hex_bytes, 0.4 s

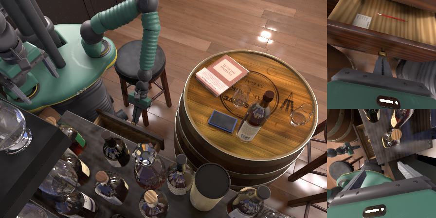R -421 625 457, 0 100 0, -53 0 -84, 110. L -189 1116 585, -25 83 -50, -89 0 45, 3. Base. Camera 1172, -3 86 50, 100 4 0

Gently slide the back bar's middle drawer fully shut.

800800800800800800000B097FCA19800800800F0C800800800
